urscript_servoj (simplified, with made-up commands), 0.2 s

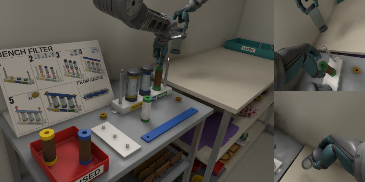R joints 24 88 -81 129 -7 -41 95, 320 -353 315, 0 -1 -100, 100 0 0, 50, tips 15 13 124, 24 77 125, 7 79 126, -10 43 56. L joints 11 8 -78 84 -12 -48 42, 259 -150 175, 0 -1 -100, -71 71 0, 48, tips 15 -16 124, 24 -78 125, 7 -79 126, -10 -40 66. Torso joints 713. Base. Camera -324 630 487, 61 -66 -44, -70 -71 9
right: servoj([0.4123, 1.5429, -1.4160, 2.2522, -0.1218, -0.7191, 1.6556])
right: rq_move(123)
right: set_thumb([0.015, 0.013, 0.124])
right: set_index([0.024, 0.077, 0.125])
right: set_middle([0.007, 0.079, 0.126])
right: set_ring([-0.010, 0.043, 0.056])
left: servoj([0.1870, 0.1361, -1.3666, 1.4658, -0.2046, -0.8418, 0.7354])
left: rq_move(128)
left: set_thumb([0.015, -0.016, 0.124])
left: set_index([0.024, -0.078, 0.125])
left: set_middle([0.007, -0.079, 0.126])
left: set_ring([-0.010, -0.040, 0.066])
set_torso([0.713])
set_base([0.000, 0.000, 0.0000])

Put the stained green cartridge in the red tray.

right: servoj([0.4131, 1.5428, -1.4158, 2.2529, -0.1197, -0.7192, 1.6532])
right: rq_move(163)
right: set_thumb([0.016, 0.034, 0.121])
right: set_index([0.023, 0.068, 0.124])
right: set_middle([0.007, 0.068, 0.123])
left: servoj([0.1770, 0.1176, -1.3643, 1.3948, -0.2301, -0.7885, 0.7528])
left: rq_move(143)
left: set_thumb([0.015, -0.020, 0.125])
left: set_index([0.024, -0.074, 0.125])
left: set_middle([0.007, -0.075, 0.126])
set_base([0.000, 0.000, -0.0002])
